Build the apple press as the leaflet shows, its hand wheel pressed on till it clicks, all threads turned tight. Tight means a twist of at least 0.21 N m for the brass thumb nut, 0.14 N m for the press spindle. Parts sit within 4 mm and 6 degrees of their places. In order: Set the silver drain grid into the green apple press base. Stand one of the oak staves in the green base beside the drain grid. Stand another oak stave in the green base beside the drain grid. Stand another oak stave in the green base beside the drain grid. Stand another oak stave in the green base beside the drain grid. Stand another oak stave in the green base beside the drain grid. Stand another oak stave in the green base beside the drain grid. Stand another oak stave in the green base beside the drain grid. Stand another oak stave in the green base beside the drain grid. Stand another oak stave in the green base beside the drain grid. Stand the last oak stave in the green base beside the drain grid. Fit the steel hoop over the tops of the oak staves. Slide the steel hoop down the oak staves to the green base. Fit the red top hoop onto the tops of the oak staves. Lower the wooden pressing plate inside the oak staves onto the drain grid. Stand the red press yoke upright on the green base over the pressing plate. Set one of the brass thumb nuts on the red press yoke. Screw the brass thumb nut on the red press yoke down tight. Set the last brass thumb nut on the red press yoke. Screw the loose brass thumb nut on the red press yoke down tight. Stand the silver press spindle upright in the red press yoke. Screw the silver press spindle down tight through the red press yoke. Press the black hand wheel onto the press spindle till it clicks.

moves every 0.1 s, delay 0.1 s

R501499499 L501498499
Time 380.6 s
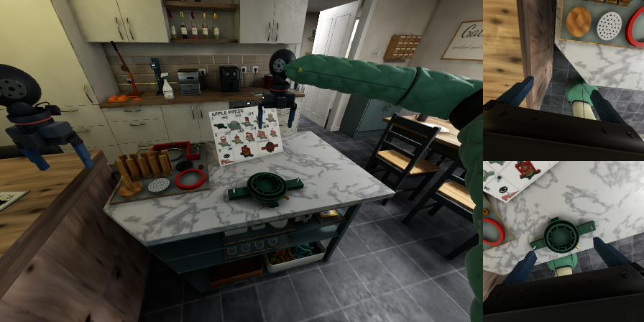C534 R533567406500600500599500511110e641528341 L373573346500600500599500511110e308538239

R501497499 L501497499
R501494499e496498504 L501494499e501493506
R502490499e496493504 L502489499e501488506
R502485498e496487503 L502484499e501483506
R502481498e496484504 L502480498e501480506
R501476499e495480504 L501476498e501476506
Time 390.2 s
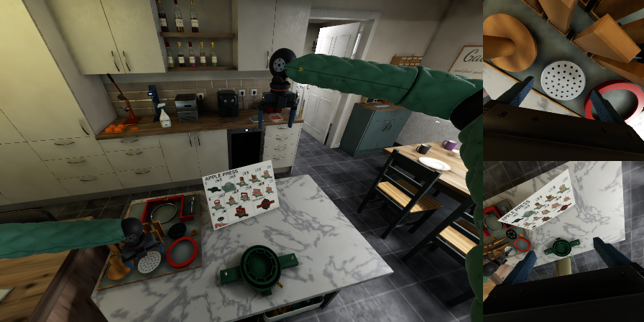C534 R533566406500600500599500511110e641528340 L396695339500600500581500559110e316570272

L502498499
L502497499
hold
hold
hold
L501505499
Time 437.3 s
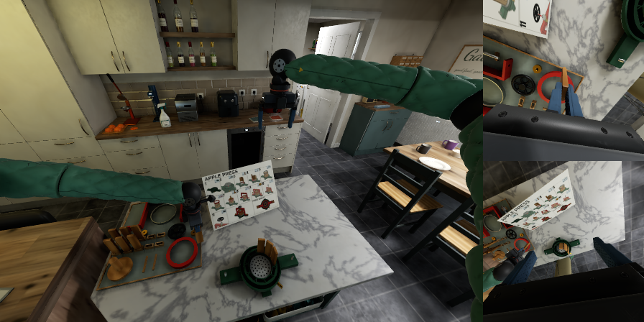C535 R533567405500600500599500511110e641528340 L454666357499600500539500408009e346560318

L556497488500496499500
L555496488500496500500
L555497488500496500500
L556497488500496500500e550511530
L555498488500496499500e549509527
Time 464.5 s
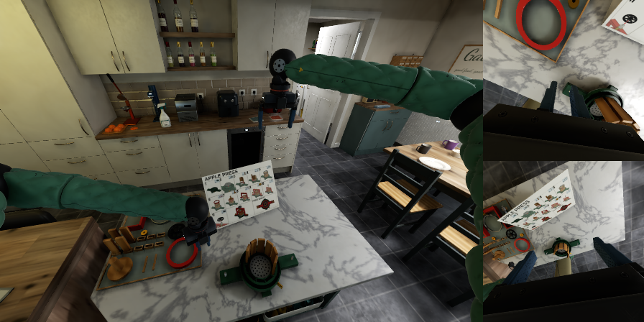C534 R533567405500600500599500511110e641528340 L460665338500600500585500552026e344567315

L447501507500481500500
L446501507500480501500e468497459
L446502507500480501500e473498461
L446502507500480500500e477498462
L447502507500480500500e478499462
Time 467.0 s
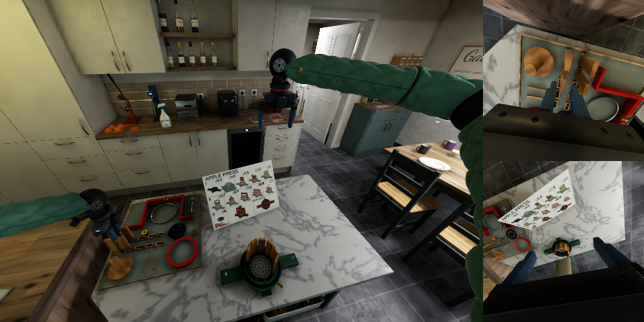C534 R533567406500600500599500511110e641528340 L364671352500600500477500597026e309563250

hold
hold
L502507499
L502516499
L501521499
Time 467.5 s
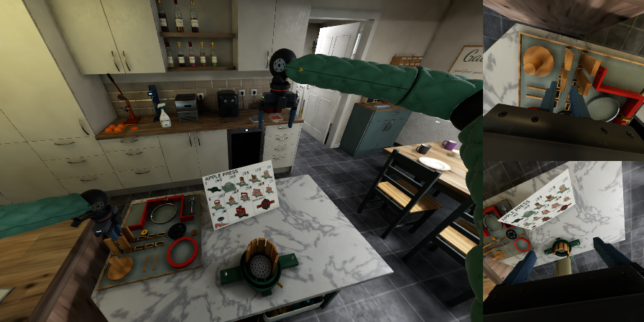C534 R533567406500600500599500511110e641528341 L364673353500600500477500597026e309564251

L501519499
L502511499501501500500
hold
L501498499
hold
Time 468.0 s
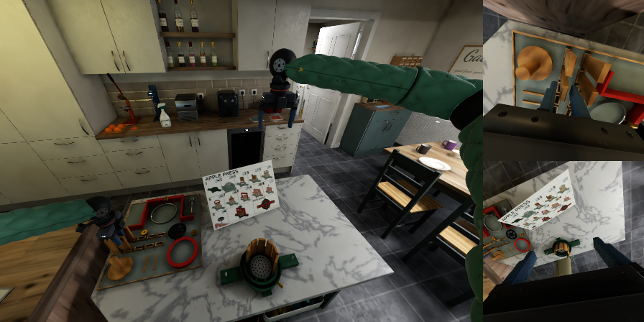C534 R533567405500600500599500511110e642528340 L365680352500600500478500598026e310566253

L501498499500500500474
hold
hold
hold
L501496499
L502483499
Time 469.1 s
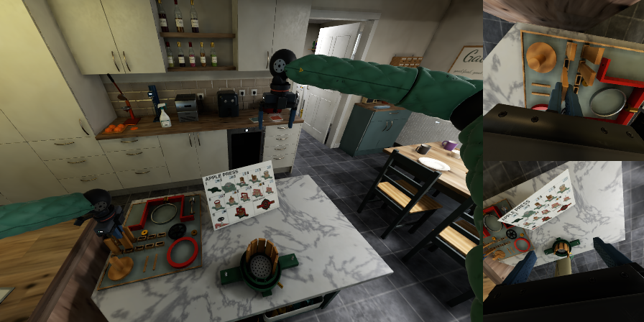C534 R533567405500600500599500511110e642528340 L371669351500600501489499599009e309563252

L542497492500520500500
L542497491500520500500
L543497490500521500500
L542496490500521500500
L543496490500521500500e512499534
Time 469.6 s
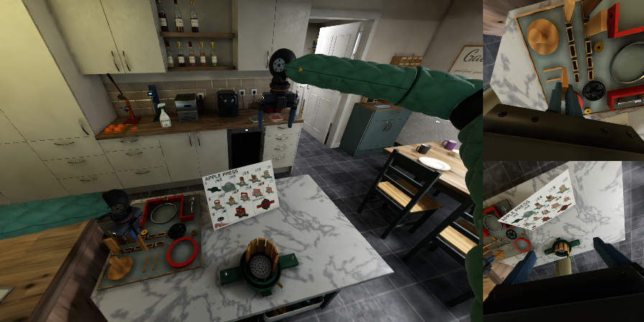C534 R533567406500600500599500511110e641528340 L392667347500600501525499597009e312563261

L544496490500521500500
L542496492500520500500
L543497491499520500500
L542496491499520500500
L542496491500520500500e518501537
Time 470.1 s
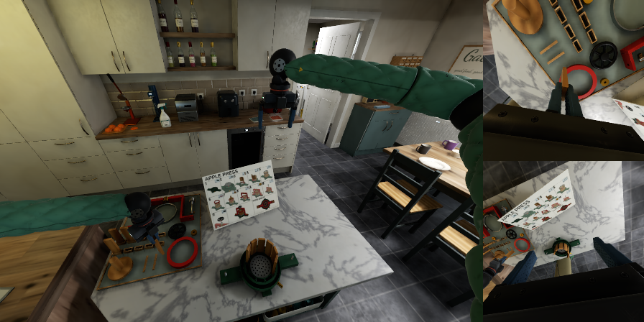C534 R533567406500600500599500511110e641528340 L413666343500600500558500581009e317564276

L542496491500520499500e519499537
L542496491500521499500e523500539
L541497490500521500500
L543497490501521500500
L542497490500520500500
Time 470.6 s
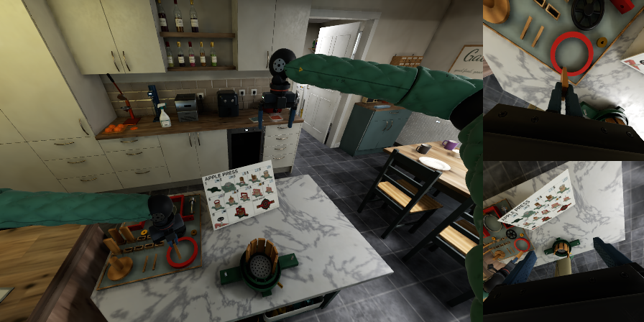C534 R533567405500600500599500511110e641528340 L434665339500600500584500555009e326564293

L542497491500520500500e531502540
L542496491500520500500e532498540
L542496491500520500500
L542496490500521500500
L542497490500521500500
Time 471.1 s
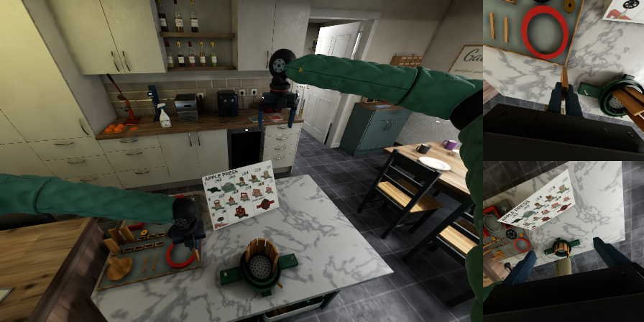C534 R533567405500600500599500511110e641528340 L455664335500600500598500522009e340564312

L541497491500520499500e537502533
L541497491500520499500e539499533
L542496491500521500500
L541497490500521500500
L541496490500521500500
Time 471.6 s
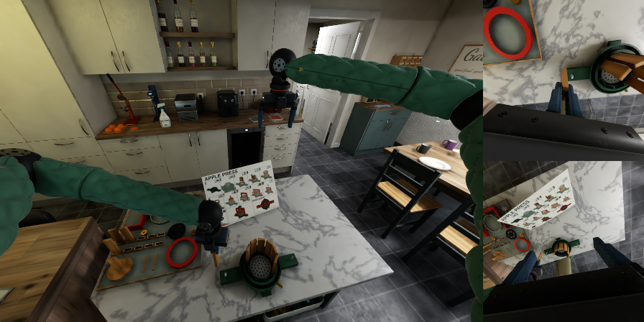C534 R533567405500600500599500511110e641528340 L477662331500600500599500485009e359564329

L540497490500520499500e542500525
L540496491501520499500e543497524
L541496491501520500500
L540497490500520500500
L540496490500520500500
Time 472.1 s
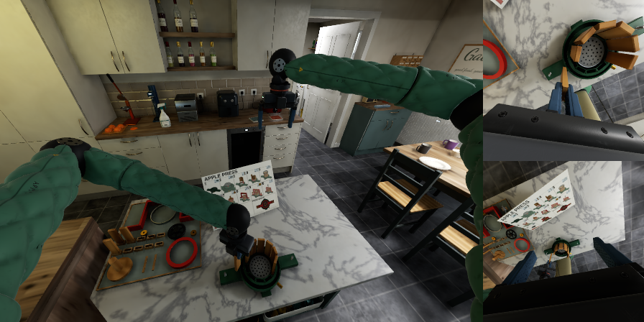C535 R533567405500600500599500511110e640528340 L498661327500600501587500450009e381564343

L539497491500520499500
L540497491500520499500e545499514
L540497490500521500500e545496514
L539499491501520500500
L528511492500514500500
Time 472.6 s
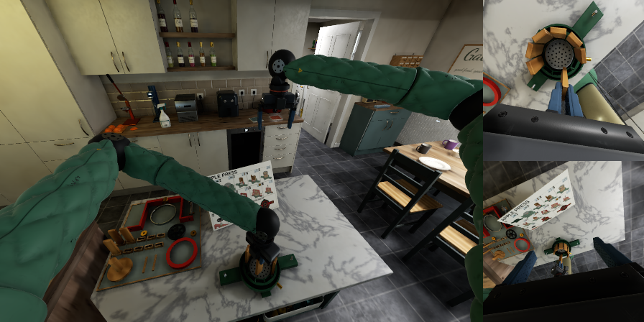C535 R532567405500600500599500511110e640528340 L519661323500600500563500423009e405563351

L515518496500508499500
L504516497
L499506499
hold
hold
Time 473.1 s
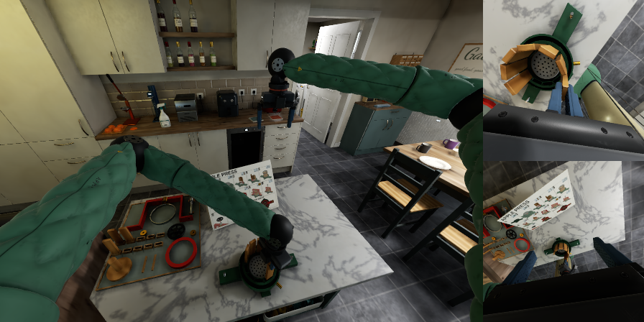C535 R532567405500600500599500511110e639527340 L527666321501600500552500414009e413567353

hold
hold
hold
L498499499
hold
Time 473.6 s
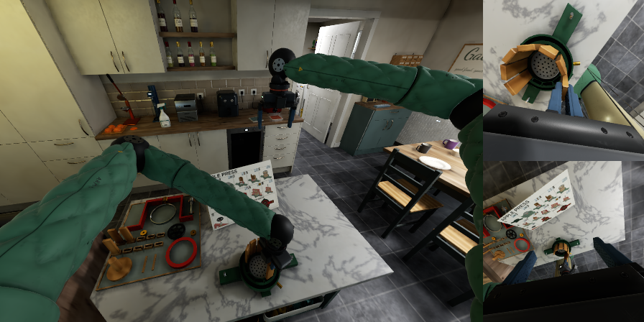C535 R532567405500600500599500511110e639527340 L527666321501600500552500414009e414567354

hold
hold
hold
L499505498501500501500
L499511498
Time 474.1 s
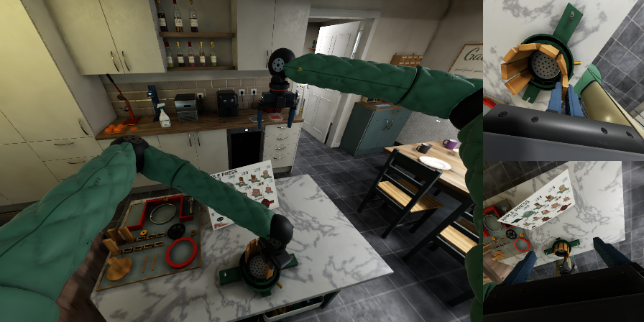C535 R532567405500600500599500511110e639527340 L527666321501600500552500414009e414567353

L499513498
L499512499
L499512499e502509499
L499511499e502508499
L499506499e500503500
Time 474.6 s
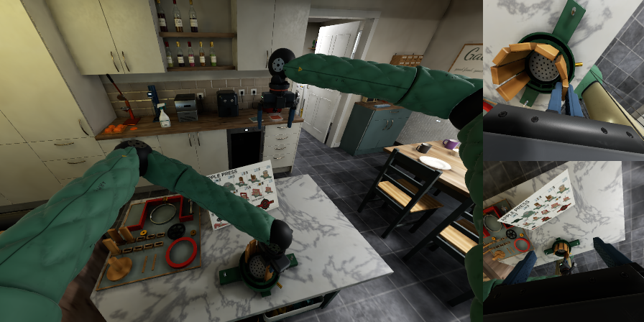C535 R532567405500600500599500511110e639527340 L527673321500600501552501414009e415571353

hold
hold
hold
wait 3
L498499499
hold
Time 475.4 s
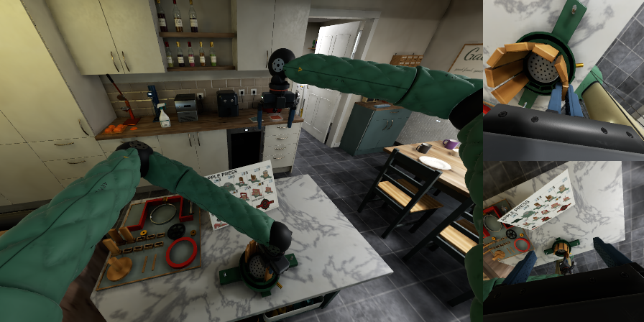C535 R532567405500600500599500511110e639528340 L527675321500600500552500414009e415572353

hold
hold
L499499499500500500517
hold
hold
hold
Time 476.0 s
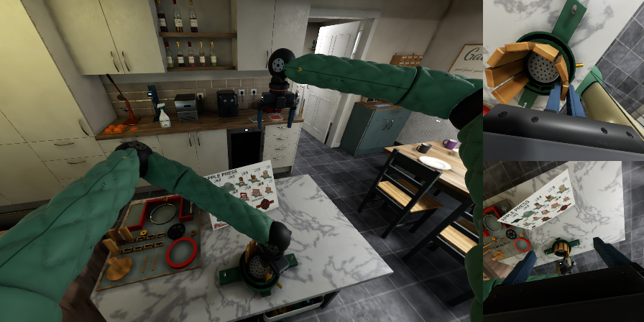C535 R532567405500600500599500511110e639528340 L526675321501600500552500414024e415572353

L499491499
L498477499
L488468502
L470469506500501500500
L454480510500502500500e451478489
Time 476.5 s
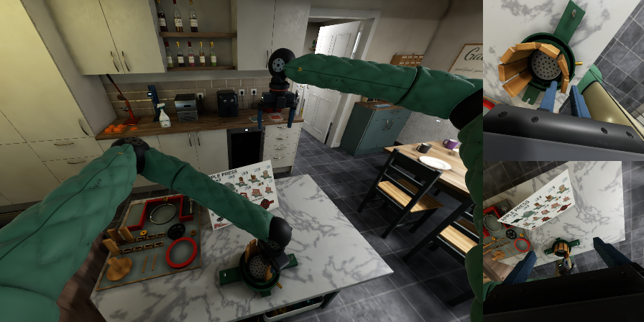C535 R532567405500600500599500511110e639527340 L525667322500600501552500414026e412567353

L445491513500503500500e444481485
L442500514500503500500
L443502513500503501500
L443501514500503501500
L444502514500503501500e447489474
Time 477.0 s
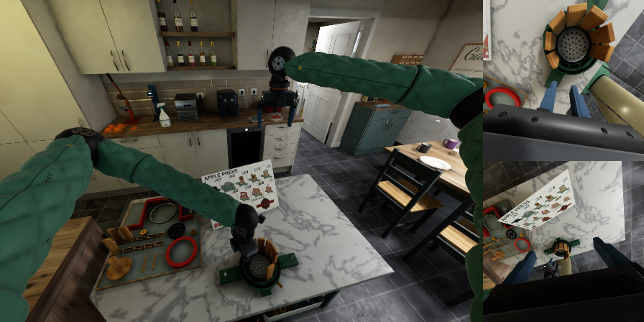C535 R532566405500600500599500511110e640527340 L499662328501600500548500412026e385558345

L444502514500503500500e449488471
L443501513500503500500e449489468
L442503513500503500500e451492466
L442501514500503500500
L443502514500503501500
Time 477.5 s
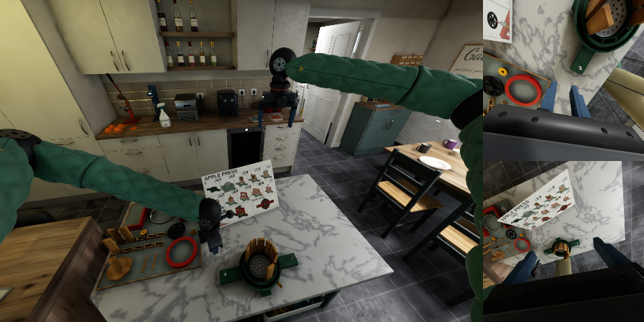C535 R533566405500600500599500511110e640527340 L470664336501600500543500409026e358552328

L443502513500503501500
L443501514501503500500e460503459
L443502514501503500500e459513455
L443502514500503501500
L443502514500503501500
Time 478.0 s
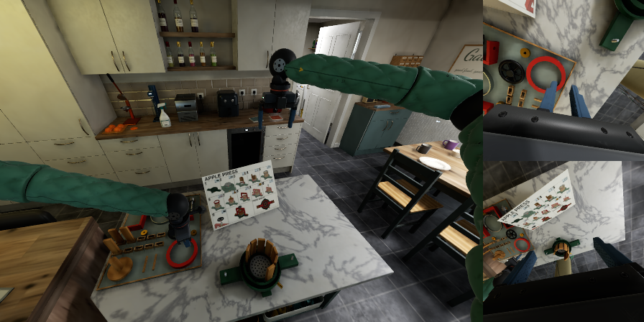C535 R533567405500600500599500511110e641528340 L442666343501600501537500407026e335553307

L444502514500503500500e474508462
L444502514500503500500e474513460
L443501514500503501500
L443501514501503501500
L444501515501503500500
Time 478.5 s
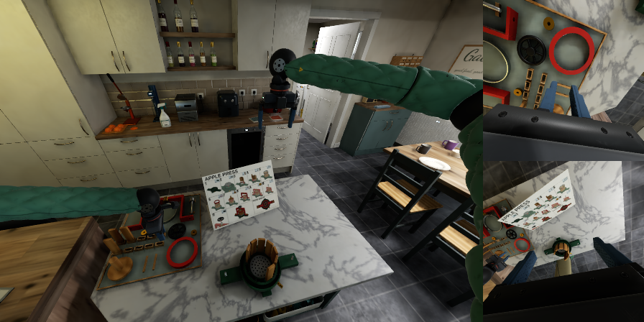C534 R533567405500600500599500511110e641528340 L413668351500600500532500405026e321556284

L444501514500503500500e490498478
L444501515500503501500
L445501514500503501500
L444501514500503501500
L444501514500503500500e496501489
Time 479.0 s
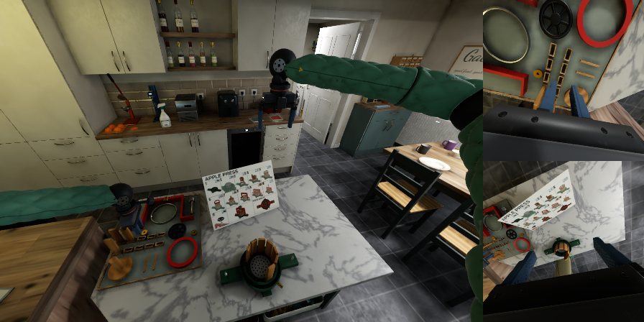C534 R533567405500600500599500511110e641528340 L384669359500600500527500404026e314556269

L451502513501503500500e498500495
L462503510501502501500e501500502
L478503505500501501500
L491501502
hold
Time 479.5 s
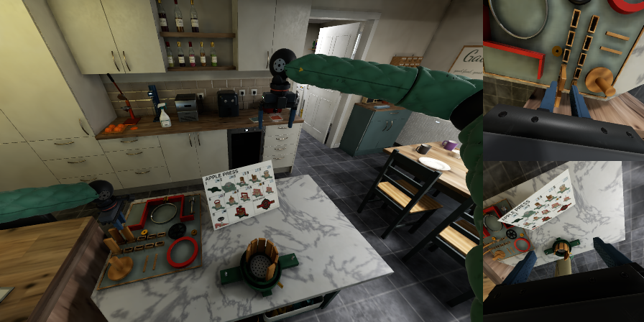C534 R533566405500600500599500511110e642528340 L362671365500600500523500403026e312556263

hold
hold
hold
hold
L502498499
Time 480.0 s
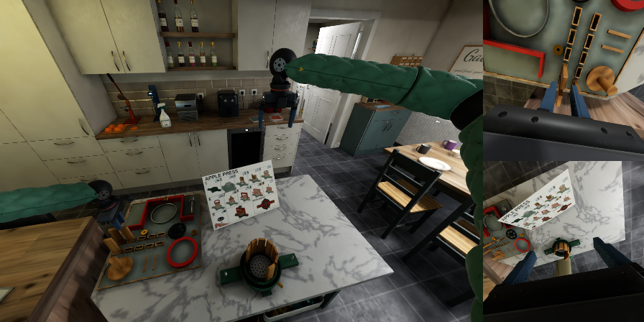C534 R533566405500600500599500511110e641528340 L361671365500600500523500403026e312556263

L503498499
hold
hold
hold
L501507498500501500500
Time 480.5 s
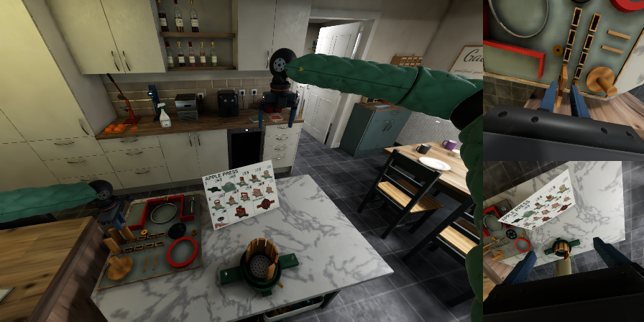C534 R533566405500600500599500511110e641528340 L361671365500600500523500403026e312556263

L501516499
L501521499
L502518500
L502511499e504510510
hold
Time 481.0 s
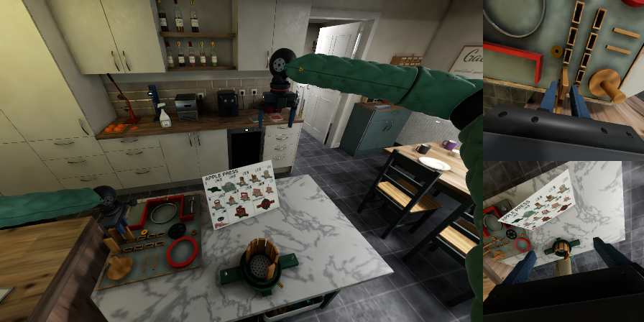C534 R533566405500600500599500511110e641528340 L362680365500600500522500402026e313559266

hold
hold
hold
hold
hold
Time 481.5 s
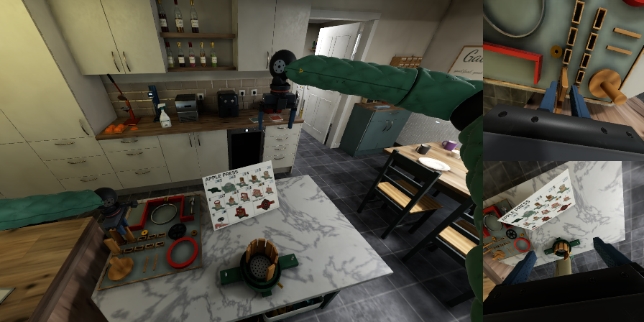C534 R533567405500600500599500511110e642528340 L362681365500600500522500402026e313561266

L501498500
hold
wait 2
L501497499500501500474
hold
hold
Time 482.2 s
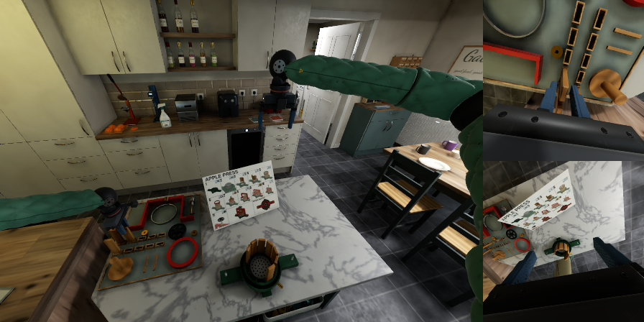C534 R533567405500600500599500511110e642528340 L362681365500600500522500402026e313561266

hold
hold
hold
L501491499
L502478498
L512468495
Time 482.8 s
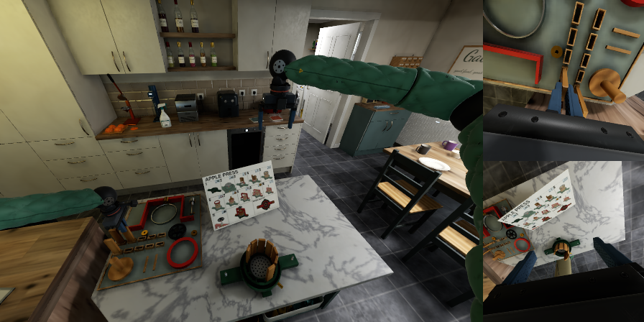C534 R533568405500600500599500511110e642528340 L362679365500600500521500402009e313561265

L529468490501501500500
Re494502505 L543476486500502501500e505493514
L552486484500503501500e509495523
L555494484499503500500e509498526
L556497484500503499500e510501527
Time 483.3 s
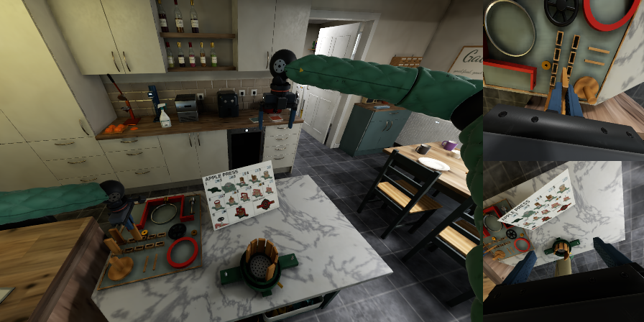C534 R533567406500600500599500511110e642528340 L379667360499600501518501402009e313557266

L556497483500503499500e513501531
L555497482500503500500e514501533
L555497482500503500500e515504535
L556496483500503500500e518504538
L556496483500504500500e520503540
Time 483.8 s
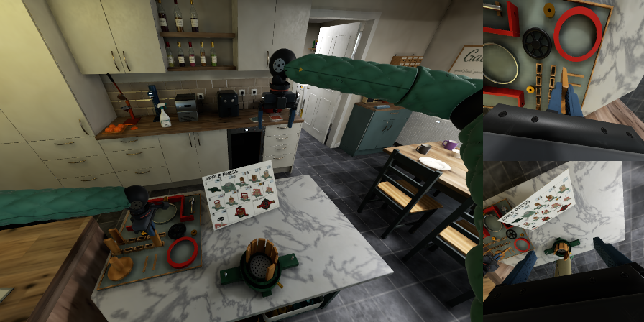C534 R533567405500600500599500511110e641528340 L408666352500600501513501401009e318557277

L555497483e523503542
L555497483500503499500e525503543
L554497484500503499500
L555497483500504500500
L555497482499503500500
